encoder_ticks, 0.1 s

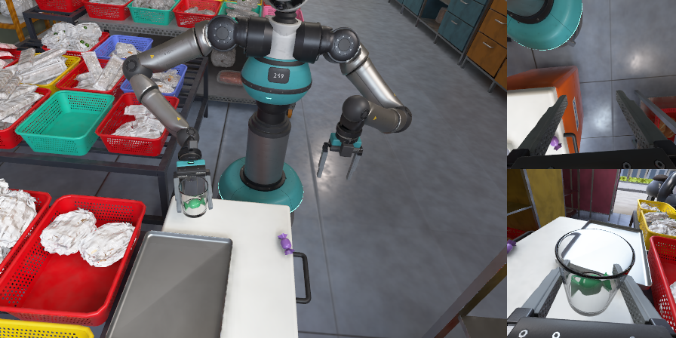R joints 19 69 -68 119 -44 -38 -73, 423 -205 155, 90 24 -36, 25 -97 -1, 73. L joints 23 49 -28 135 62 -115 57, 278 196 196, 0 0 -100, -1 100 0, 80. Torso joints 25. Camera 1062 -79 831, -77 3 -63, -4 100 9
2264,2829,1271,3397,1544,1618,1217,73,2304,2608,1725,3582,2752,738,2696,80,25

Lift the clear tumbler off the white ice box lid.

2308,2840,1296,3353,1628,1649,1220,63,2304,2608,1725,3582,2752,738,2696,80,25
